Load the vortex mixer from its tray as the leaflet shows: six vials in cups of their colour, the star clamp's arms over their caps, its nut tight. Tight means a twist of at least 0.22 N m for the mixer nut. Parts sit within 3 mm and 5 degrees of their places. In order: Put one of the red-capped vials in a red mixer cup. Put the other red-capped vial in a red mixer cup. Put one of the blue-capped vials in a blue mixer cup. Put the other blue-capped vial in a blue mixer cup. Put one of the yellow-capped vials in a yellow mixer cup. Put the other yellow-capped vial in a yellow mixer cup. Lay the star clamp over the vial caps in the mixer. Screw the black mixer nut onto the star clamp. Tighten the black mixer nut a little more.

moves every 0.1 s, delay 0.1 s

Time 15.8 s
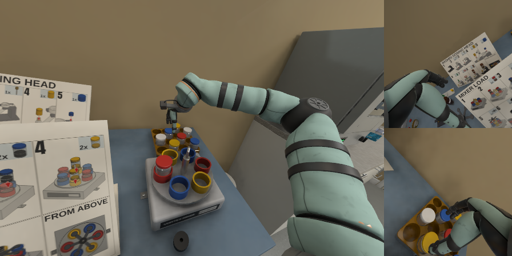C529 R495571372499600499463501593063t513501605i518577605m504577605e572521320 L402491247500600500559500420081t513510603i518411604m503410605e401502180 E462515

R525524535501500500500
R523522532
R516519522
R510515512
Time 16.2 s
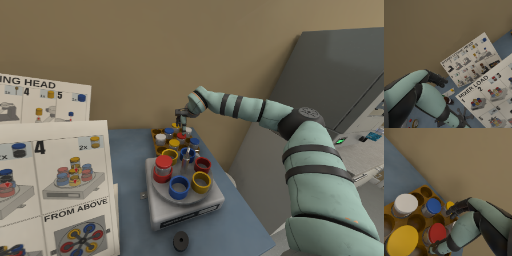C529 R503580384499600499463501593063t513501605i518577605m504577605e574527321 L402491247500600500559500420081t513510603i518411604m503410605e401502180 E462515

R505508505
R501502500501500500500e497498500
R500499498
hold
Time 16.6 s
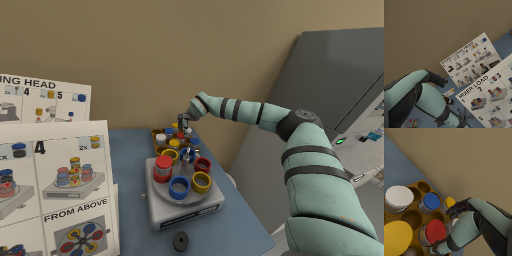C529 R503582385499600500462500593063t513501605i518577605m504577605e574527321 L402491247500600500560500420081t513510603i518411604m503410605e401502180 E462515

R500500499t500501500i500498500m500497500
R500505499t500503500i500496500m500495500
R501510499i500496500m500495500
R501514499t500503500i500496500m500495500
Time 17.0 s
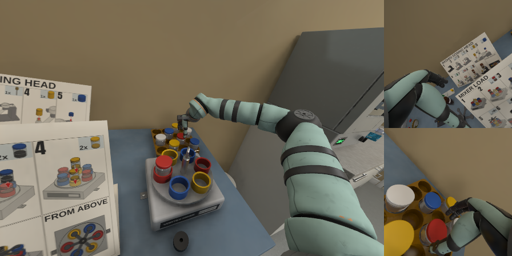C529 R503585385500600500463500593058t513503605i518574605m504573605e574528322 L402491247500600500560500420081t513510603i518411604m503410605e401502180 E462515

R500516499t500503500i500495500m500495500
R500514499t500503500i500495500m500495500
R501510499t500503500i500495500m500495500
R501505499t500503500i500495500m500495500
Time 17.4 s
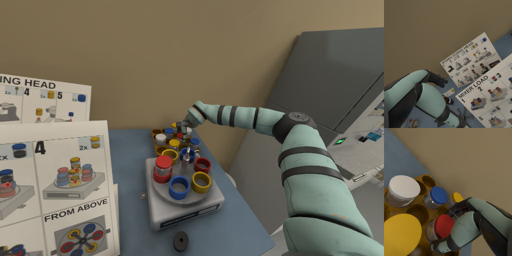C529 R503592385500600500462500593047t513507605i518568605m504566605e574530323 L402491247500600500560500420081t513510603i518411604m503410605e401502180 E462515

Rt500503500i500495500m500495500
Rt500504500i500495500m500495500
Rt500504500i500495500m500495500
Rt500499500i500494500m499500500
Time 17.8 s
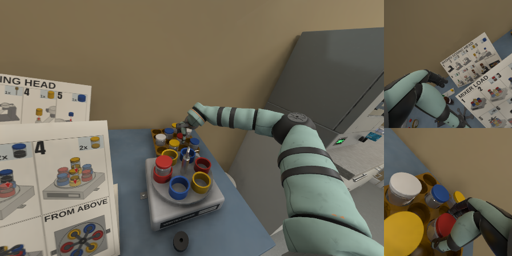C529 R503592385499600500462500593041t513509605i518563606m504562606e574530323 L402491247500600500560500420081t513510603i518411604m503410605e401502180 E462515

R500497499t500505499i500497499m500499499
R500491499t500512499i499494499m500497499
R501484499t501519498i499491498m500494499
R501480498t501517498m500495499
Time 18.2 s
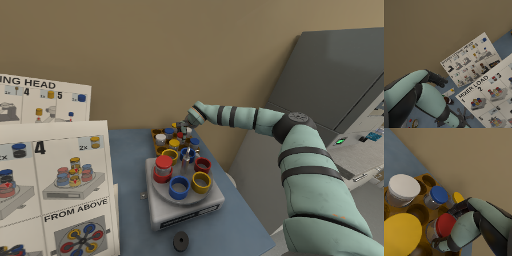C529 R504588385499600500463500593039t513511605i518562605m503562605e574529322 L402491247500600500560500420081t513510603i518411604m503410605e401502180 E462515

R500478498t501518497i500487497m500492498
R501470496
R503461492500499499500t500512498i500491498m501494498
R507457483500498499500m501494499
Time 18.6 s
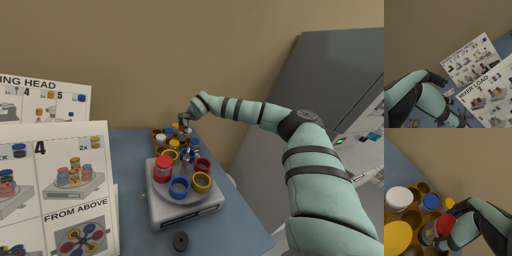C529 R504574383500600500462500592039t513510604i518561605m503561605e576526320 L402491247500600500560500420081t513510603i518411604m503410605e401502180 E462515

R511457473500498500500t501515498i499491498
R514464463500497500500t501517498i499490498
R517474456500497500500t501519497i499489498m500493498
R519484453500497500500
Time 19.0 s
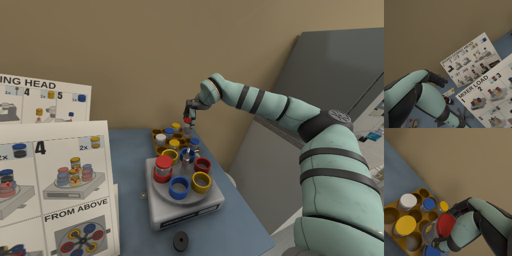C529 R510562369499600501458499591039t513510604i518561605m504561606e587523314 L402491247500600500560500420081t513510603i518411604m503410605e401502180 E462515

R519491451499497499500
R519495449499497499500
R519497449499497499500
R519498450499497500500
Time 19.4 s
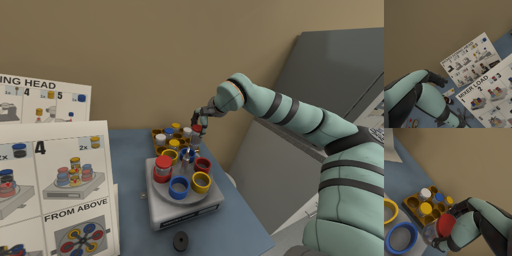C529 R518560347500600501454499589038t513510604i518561605m503561606e600528306 L402491247500600500560500420081t513510603i518411604m503410605e401502181 E462515

R518499454499497500500
R514503465498498499500
R508507478498499499500
R503505489
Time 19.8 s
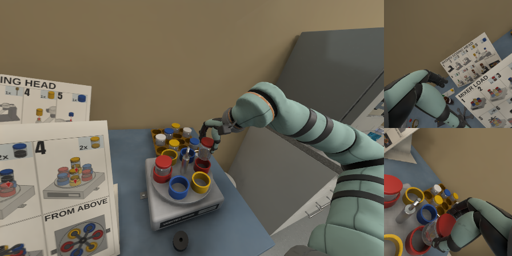C529 R524561333500600501452499588038t513510604i518561605m503561606e608533300 L402491247500600500560500420081t513510603i518411604m503410605e401502181 E462515

Rt501516498i500491498m500494498
Rt501513498i500492498m500495498
hold
R501499499t501513499
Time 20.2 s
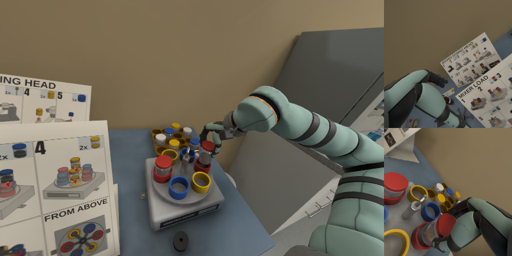C529 R524562332500600500452500588039t513510604i518561605m503561605e608534300 L402492247500600500560500420081t513510603i518411604m503410605e401502181 E462515

R500503499
R499508499500500499500
R499510499
R500511499
